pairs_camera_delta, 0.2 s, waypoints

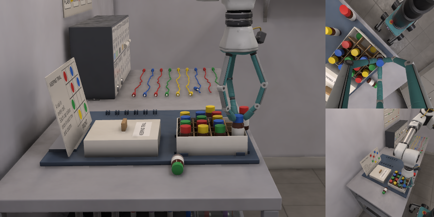R 172 14 1126, 3 97 25, 22 24 -95, 21, tips 0 -16 199, 16 8 199, -14 9 199. Base. Camera 403, -2 -97 -25

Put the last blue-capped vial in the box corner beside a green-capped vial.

position x=+1 y=+20 z=+5 rotation rx=+0.0 ry=+0.0 rz=+0.1 grip=-15 thumb thumb_x=+0 thumb_y=+3 thumb_z=-1 index index_x=-6 index_y=-3 index_z=-2 middle middle_x=+6 middle_y=-3 middle_z=-2 | base forward=+0 left=+0 turn_left=+0.0
